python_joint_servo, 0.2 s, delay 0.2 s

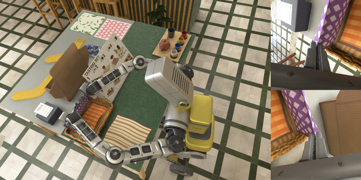R joints 115 -6 -116 50 90 -67 -21, 652 13 155, 63 -11 -77, 75 -14 64, 3. L joints 108 32 -102 63 89 -58 -67, 689 216 152, 62 -11 -77, -76 14 -63, 3. Torso joints 235. Base. Camera 75 499 1186, 21 -48 -85, -96 -26 -10
right.servo_j([1.999, -0.106, -2.020, 0.880, 1.568, -1.177, -0.373])
right.gripper.move(0.003)
left.servo_j([1.878, 0.565, -1.774, 1.104, 1.561, -1.013, -1.164])
left.gripper.move(0.003)
torso.move(0.235)
base.move(0.000, 0.000, 0.000)

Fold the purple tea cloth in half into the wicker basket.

right.servo_j([1.985, -0.102, -2.028, 0.911, 1.550, -1.170, -0.342])
right.gripper.move(0.000)
left.servo_j([1.863, 0.592, -1.783, 1.154, 1.527, -0.980, -1.128])
left.gripper.move(0.002)
